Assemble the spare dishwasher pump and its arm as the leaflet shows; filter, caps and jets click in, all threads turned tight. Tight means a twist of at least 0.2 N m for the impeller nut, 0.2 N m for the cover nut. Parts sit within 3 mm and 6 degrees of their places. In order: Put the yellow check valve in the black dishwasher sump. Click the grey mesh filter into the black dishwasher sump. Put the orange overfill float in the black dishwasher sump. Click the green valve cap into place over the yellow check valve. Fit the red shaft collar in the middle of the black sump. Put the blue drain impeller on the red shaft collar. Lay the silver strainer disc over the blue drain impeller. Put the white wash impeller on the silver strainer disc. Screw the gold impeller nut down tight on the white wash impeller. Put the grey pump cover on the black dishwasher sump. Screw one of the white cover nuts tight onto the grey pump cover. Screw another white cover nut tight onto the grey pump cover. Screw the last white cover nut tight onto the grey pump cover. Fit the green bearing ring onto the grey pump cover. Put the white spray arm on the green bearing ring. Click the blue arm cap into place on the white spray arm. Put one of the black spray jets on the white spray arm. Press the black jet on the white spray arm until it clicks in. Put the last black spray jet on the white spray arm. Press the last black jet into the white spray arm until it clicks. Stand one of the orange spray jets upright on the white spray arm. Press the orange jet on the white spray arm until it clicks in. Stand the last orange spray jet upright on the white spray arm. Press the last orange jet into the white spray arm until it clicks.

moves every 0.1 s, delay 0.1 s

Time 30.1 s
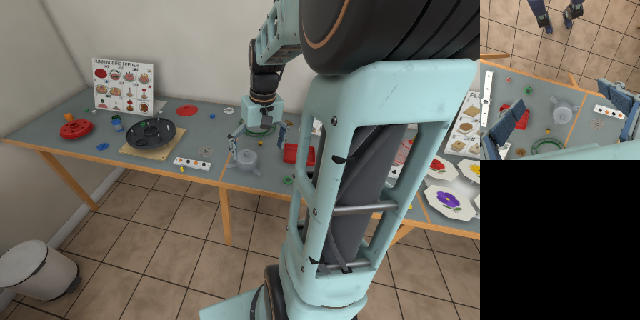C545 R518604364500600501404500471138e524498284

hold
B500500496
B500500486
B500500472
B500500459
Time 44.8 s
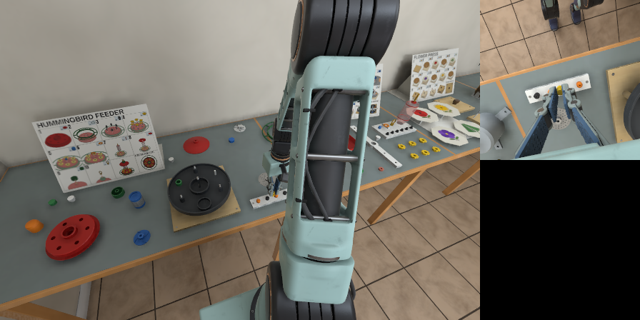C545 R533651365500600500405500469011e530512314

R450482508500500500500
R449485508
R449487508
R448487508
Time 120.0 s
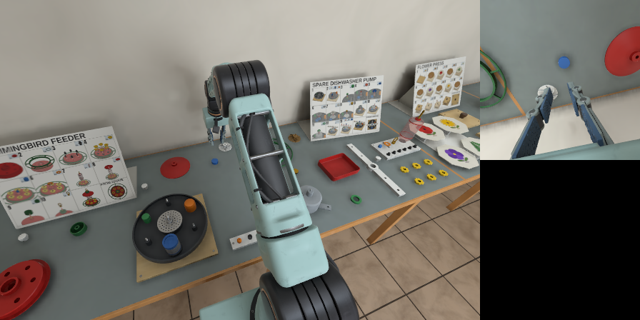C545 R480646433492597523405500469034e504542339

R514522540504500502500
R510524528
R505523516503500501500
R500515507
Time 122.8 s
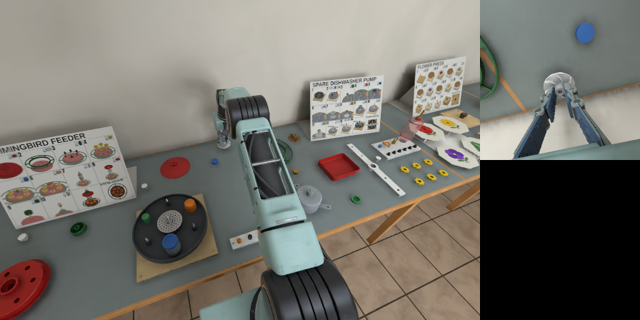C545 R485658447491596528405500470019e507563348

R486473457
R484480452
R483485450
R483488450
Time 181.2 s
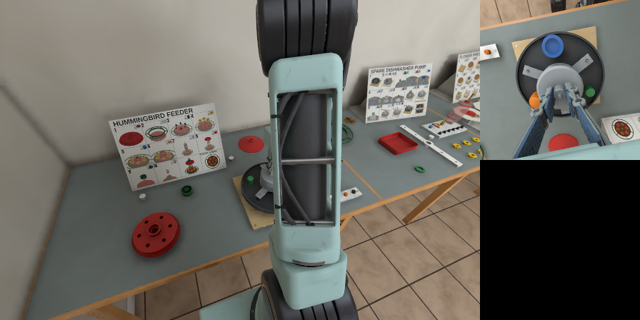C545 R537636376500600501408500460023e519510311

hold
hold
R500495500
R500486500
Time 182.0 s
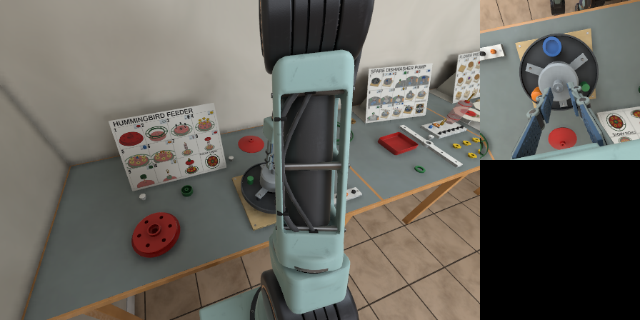C545 R535626376500600501408501460033e519507306

R457498499499498500500
R450506499500498500500
R449510498500498500500
R449510497500498500500
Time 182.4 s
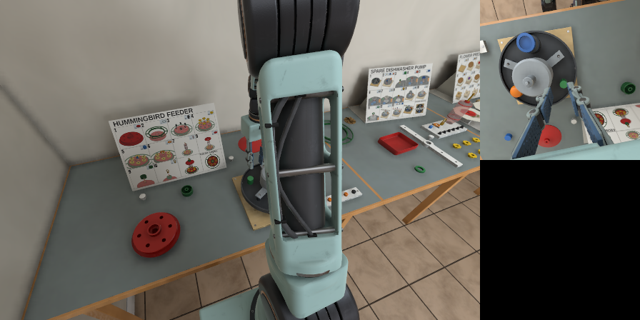C545 R516626376500600501409500458033e514506303

R448510498500498501500
R448511498500498501500
R450511497
R449510498500498500500
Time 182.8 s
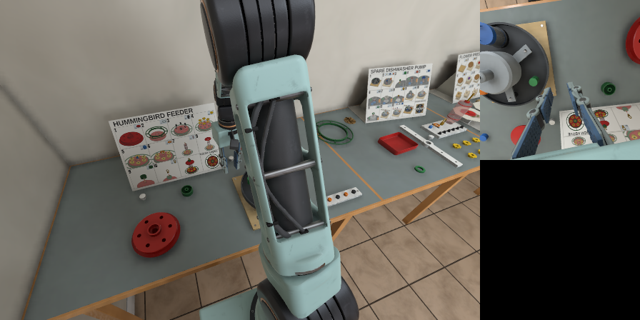C545 R493631375500600500410500455033e506509305

R448511497500498500503e474511504
R449511498500498501500e474512503
R448511498500498501500e475513504
R449510498
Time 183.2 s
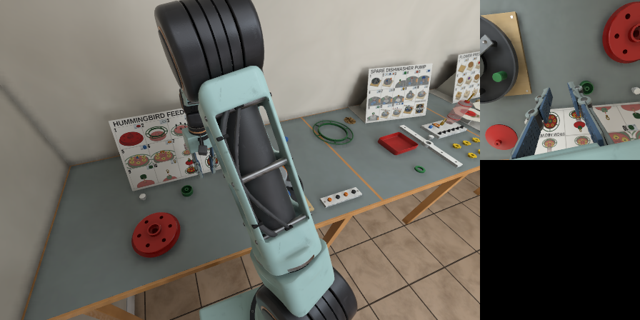C545 R471635375500600500412500453036e495514307

R449510498500498500500
R449511498
R449511498501498501500
R449511498501498501500
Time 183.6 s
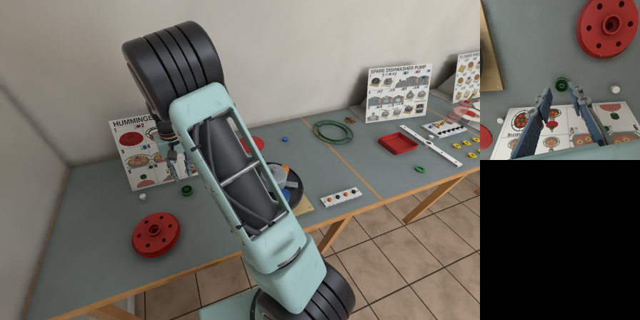C545 R448640374501600500413500451036e484521310

R450510498500498501500
R450511498500498501500
R449512498500498501503
R450514498501498501500
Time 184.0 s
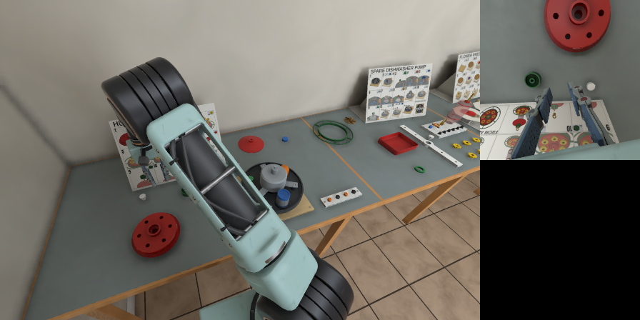C545 R425645374500600499414500448036e473532312

R454519498501498501500
R460525498
R470526499500499501500
R484523500
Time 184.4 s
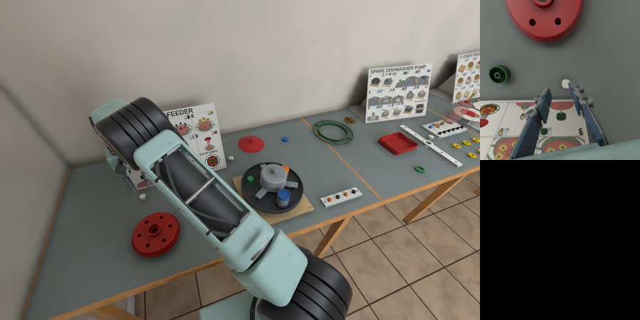C545 R406654373500600500416500446039e462547314

R494515500
R499507500
hold
hold
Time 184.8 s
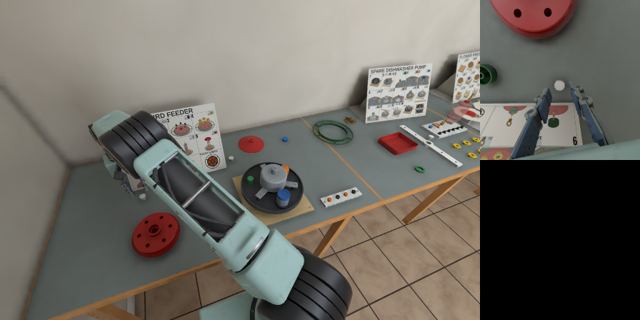C545 R403659373500600500416500446039e459554316

hold
R500503501500507500500
R500508501501513499500
R500515500501513499500
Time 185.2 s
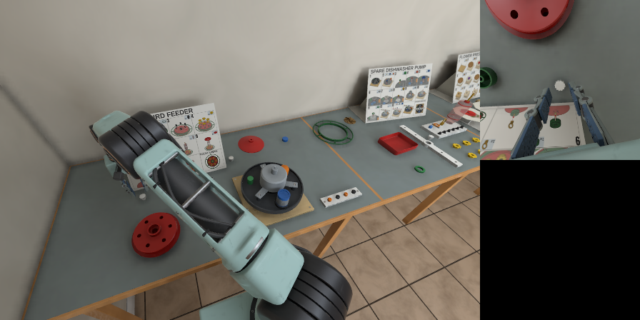C545 R404660374500600500412500452039e459555316

R500518500500510500500
R501518501500506500500
R501516500
R500509499
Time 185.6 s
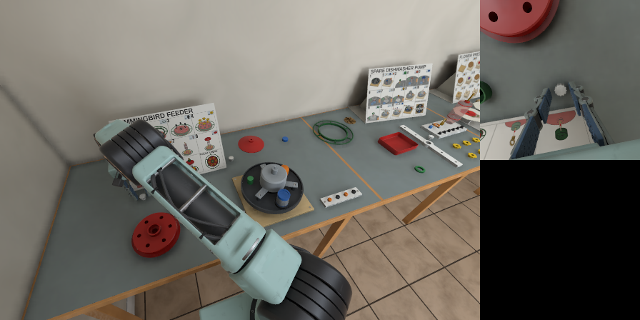C545 R404668374501600500407501464039e457559316

hold
R500500500
R500500500500500500461
hold
hold
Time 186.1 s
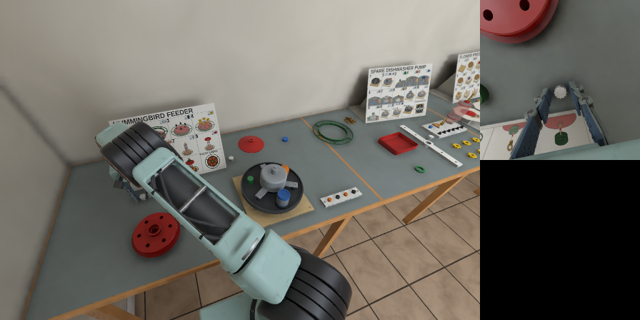C545 R404669373500600500407500463037e457560316

hold
hold
hold
R500498500
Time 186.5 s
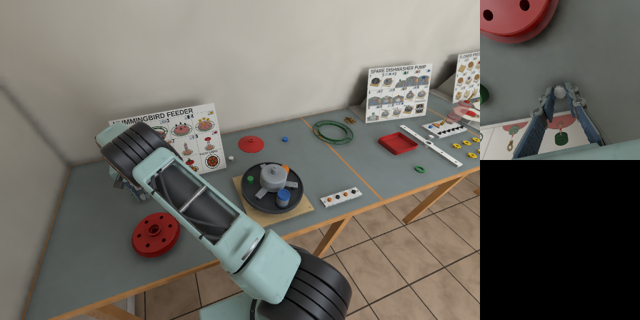C545 R404669373500600500407501463023e457560316

R500491500
R503482500500498500500
R513472499500495500500
R525466498500491500500
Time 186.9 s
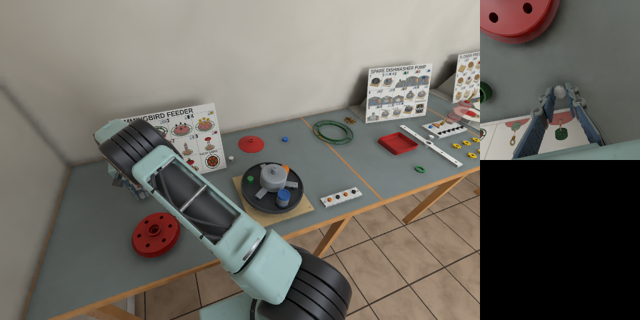C545 R404665373500600500407500463023e458557315

R537468497499487500500
R545474496499484500500e526457494
R550481495499482499500
R551485495499481499500
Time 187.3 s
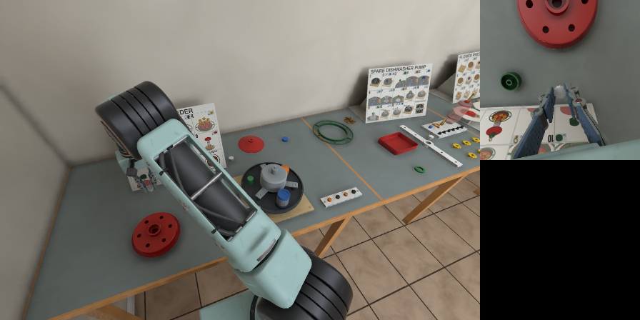C545 R419652372499600501416500446023e467538313

R551488496499481499500
R551491496499482499500
R551491495500482499500
R552491495500481500500
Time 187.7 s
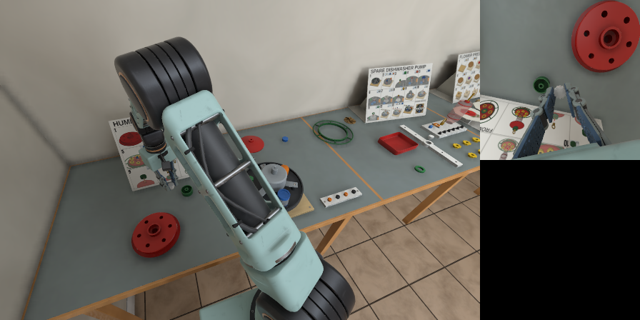C545 R441647369500600500434500424023e481524311

R551491495499481500500
R552491496499481499500
R552490496499481499500
R551491496500482500500
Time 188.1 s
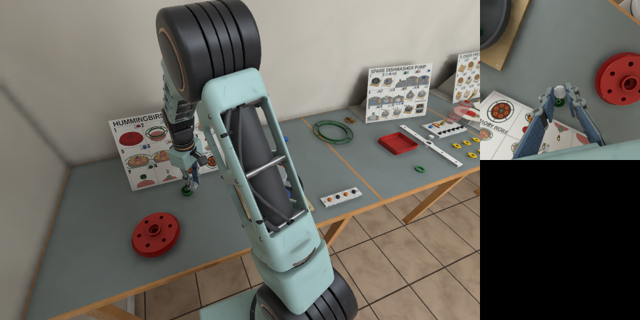C545 R464643367499600501459500409023e496514309

R552491496500481500500
R551491495499481499500
R550491496499481499500
R551491496500482500500
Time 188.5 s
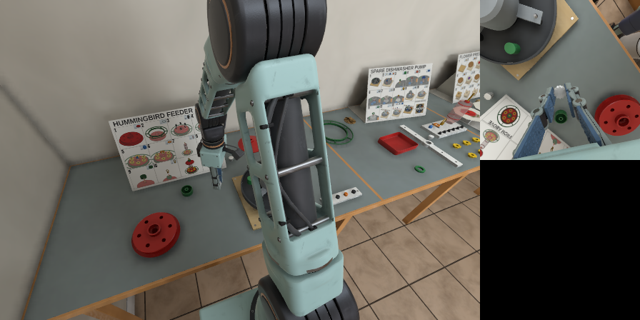C545 R487639364499600501486500401023e509508305

R552492496500482500500
R551496495500481499500
R547504496499482499500
R542511496499484499500
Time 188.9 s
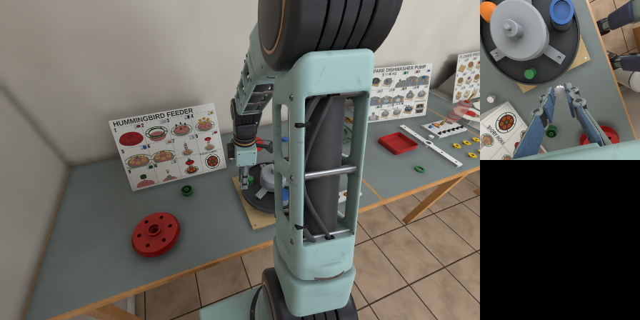C545 R509636362499600501515501401023e520504300

R527516498500490500500e506504508
R512516499501496500500e500505510
R503510500
hold
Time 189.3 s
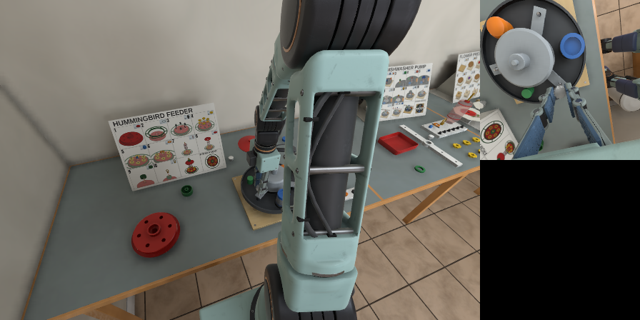C545 R522642361499600500530500405023e525505303

hold
hold
hold
R499504500
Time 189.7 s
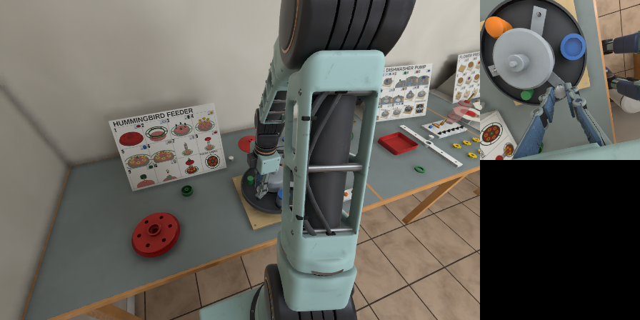C545 R522643361500600500530501405023e525506304

R499508500
R499509500
R500508499
R500506499
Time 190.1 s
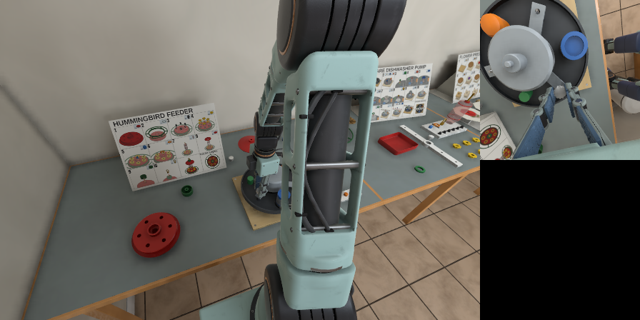C545 R522646361500600500530500405023e524507306

R500505500
R500504500
hold
hold
R499504500499522500500
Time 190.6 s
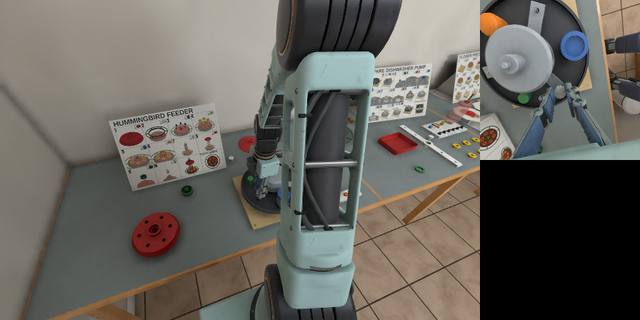C545 R522647361500600501530501405023e524507307

R499504500499544500500
R500504500499553500500
R500503500499554500500
R500503500499554500500
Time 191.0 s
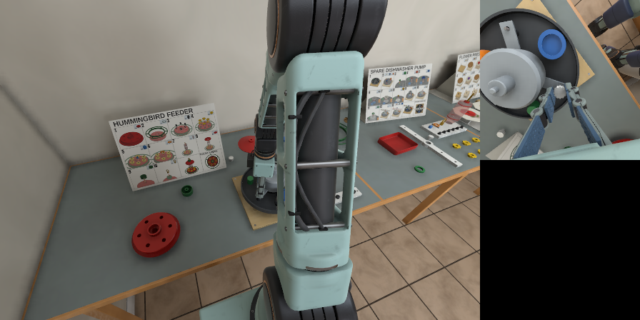C545 R522647361499600501479501402023e521508307

R500503500499554500500
R500503500499554500500
R500503500499554500500
R500503500499554500500
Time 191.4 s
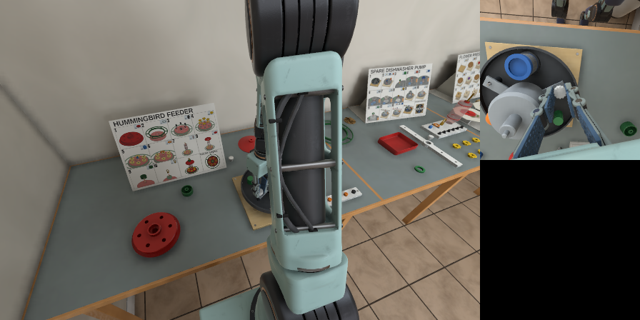C545 R522647361499600501415500448023e515508307

R500503501499554500500
R500503501499554500500e480506502
R501503501500554500500
R501503501500555500500
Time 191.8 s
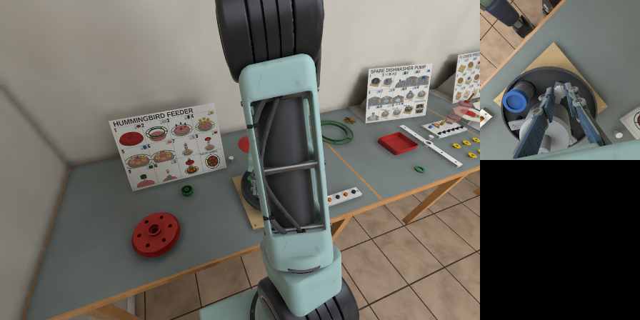C545 R522647361499600501403499524023e508509307

R501503501500555500500
R501503501500554500500
R501503501500554500500
R501503501500554500500
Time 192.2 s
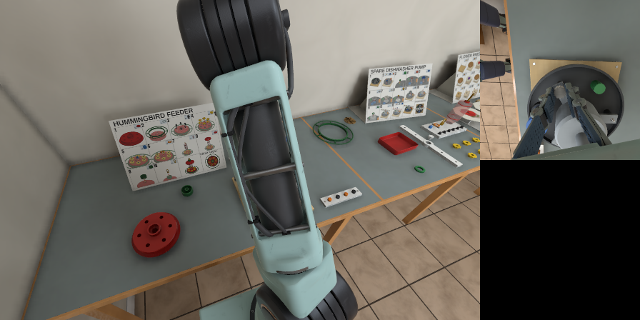C545 R522647361499600501450499587023e501511307

R501503501500555499500
R501503501500554499500e475512501
R501503500500554499500
R501502500500554499500
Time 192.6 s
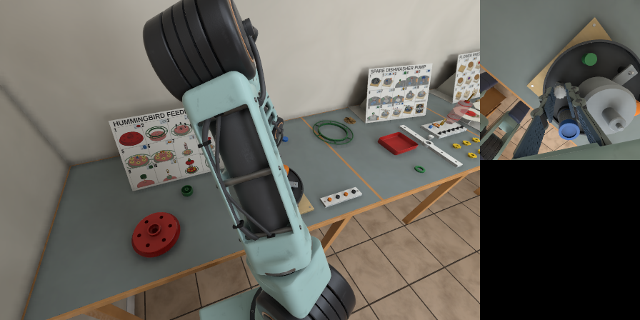C545 R522647361499600501528499596023e492514307

R502502500500554500500
R502502500500554500500
R501502500499554500500e473519503
R501502500499555500500
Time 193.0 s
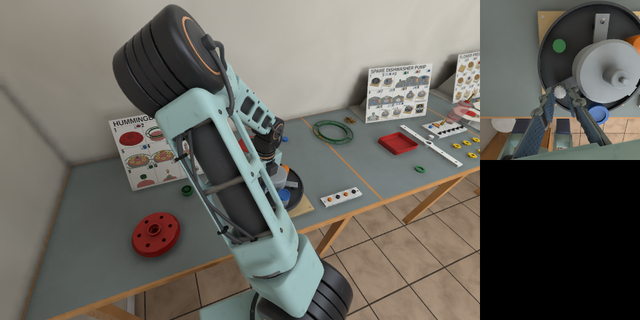C545 R522647361499600501588500547023e483519306

R501502500499546499510
R501502500499510499500
R501502500500471500500
R501500501500452500500
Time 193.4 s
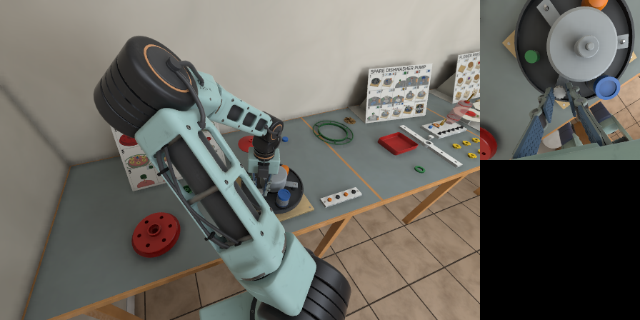C545 R522648361500600500600500495031e476525307

R500500500500449500500
R499500500500449500500
R500500500500449500500
R500499500500449500500
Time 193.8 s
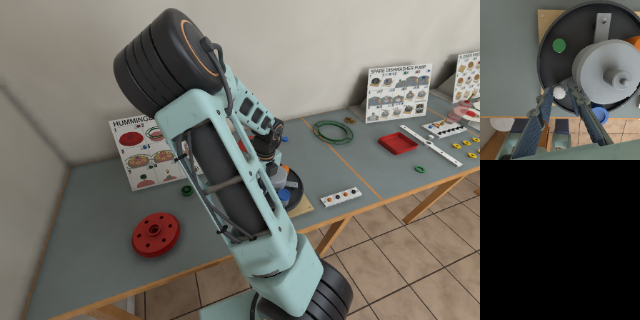C545 R522648361500600501577500564033e485519307

R500500500500449500500e518491500
R500500500500449500500
R500500500500449500500
R500500500500449500500
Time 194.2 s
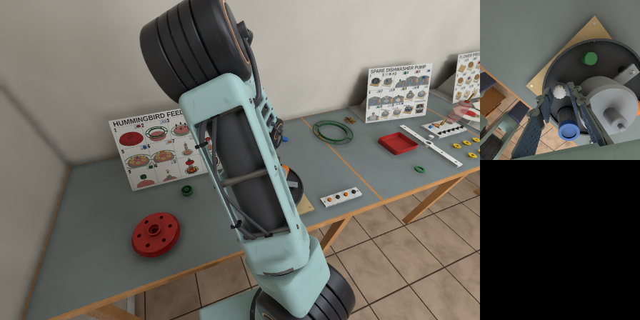C545 R522648361500600501509499600033e493514307

R500500500500449500500
R500500500500449501500
R500500500499448501500
R500500500500448500500
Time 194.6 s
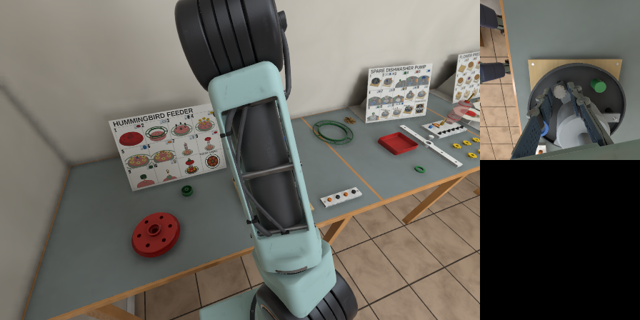C545 R522648361499600501437499578033e502511307

R499500500500449500500
R500500499500449500500
R500500500500450500500e512498500
R500500500500449500500
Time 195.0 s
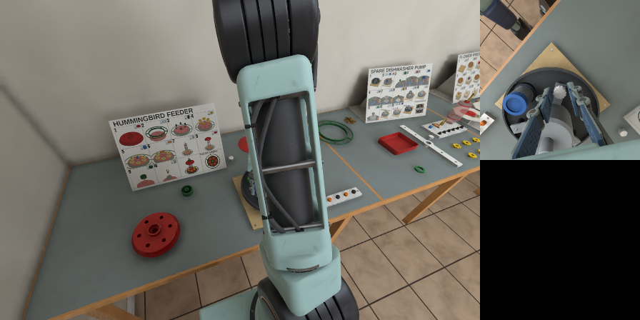C545 R522648361500600501400500510033e510509307

R500500500500448501500
R500500500500449501500
R500500500500449500500
R500500500500450500500
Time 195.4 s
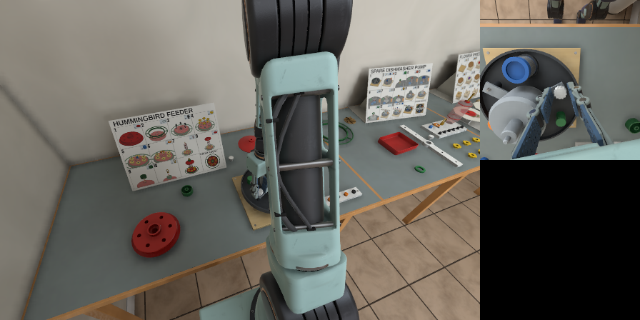C545 R522648361499600500422500437033e516508307

R500500500500449500500
R500500500500448500500
R500500499500450501500e510499501
R500500499500449501500
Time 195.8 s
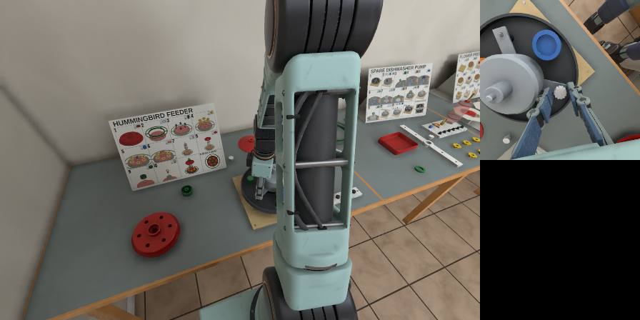C545 R522647361500600500489500401033e522508308

R500500500500452500500
R500500500500471500500
hold
R500500500500499500500
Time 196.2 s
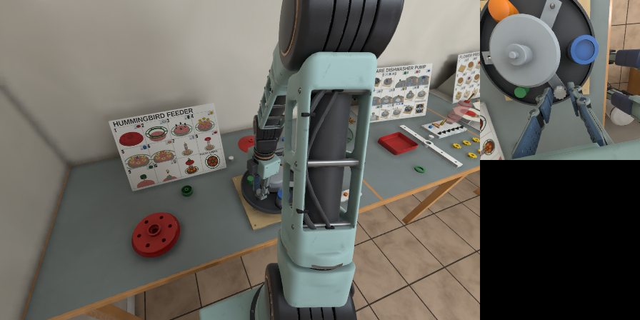C545 R522648361500600500550500413033e526508308

R500500500500500500467
hold
hold
hold
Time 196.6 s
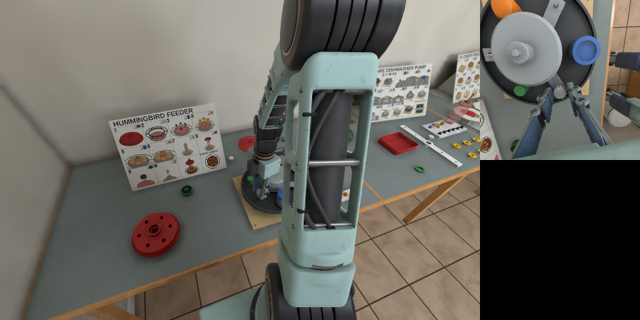C545 R522648361500600500551500414025e526508308

hold
hold
hold
hold
R500500500500522500500
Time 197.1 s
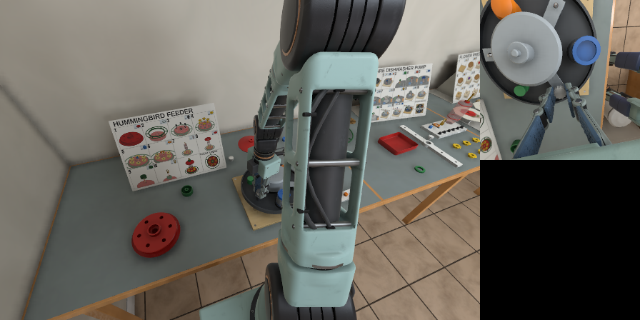C545 R522648361500600500551500414023e526508308

R500500500500543500500
R500500500500551500500
R500500500500551500500
R500500500500551499500
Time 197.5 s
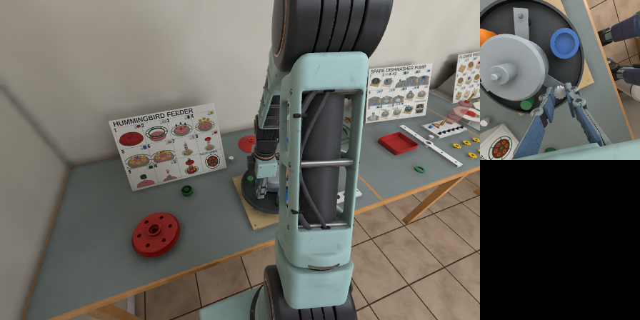C545 R522648361499600500502500400023e523508308

R500500500500550499500
R500500500500551500500
R500500500500551500500
R500500500499551500500
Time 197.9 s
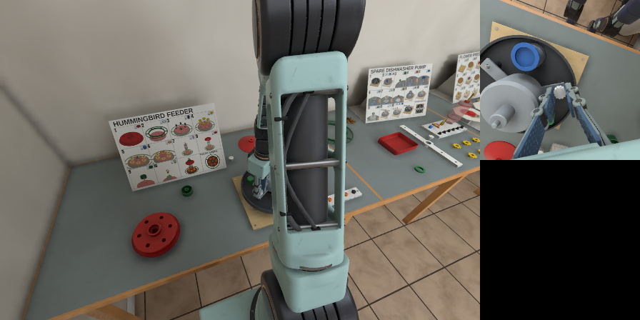C545 R522648361499600501431500427023e517508307

R500500500499552500500
R500500500500551500500e482503499
R500500500500552500500
R500500500499551500500
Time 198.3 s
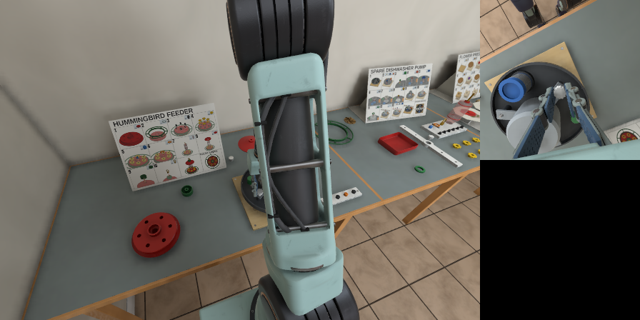C545 R522648361499600501400499496023e510509307

R501500500499550500500
R501500500500552500500
R501500500500552499500
R501500500500552499500
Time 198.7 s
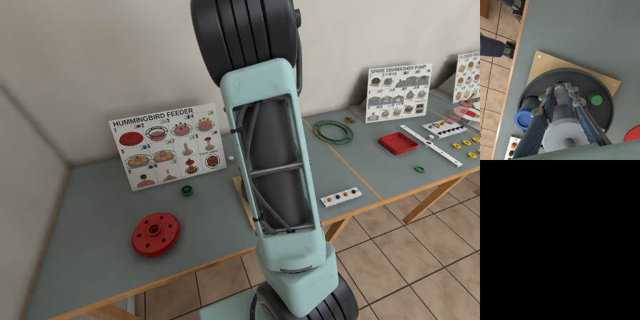C545 R522648361499600501426499567023e504511307

R501500500500552500500
R501500500500551499500
R501499500500551499500e476510499
R501499500500552499500
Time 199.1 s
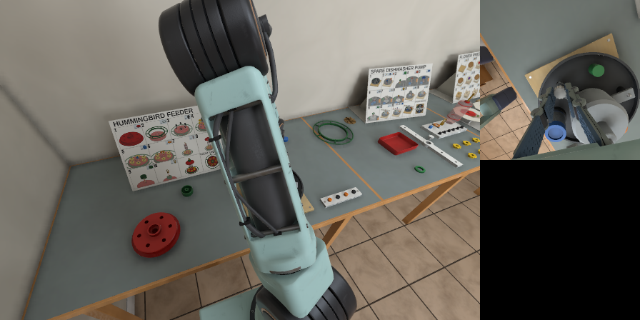C545 R522648361499600501495499600023e496513307

R501499501499551499500
R501499501499552500500
R501499501500551500500
R501499501500551499500
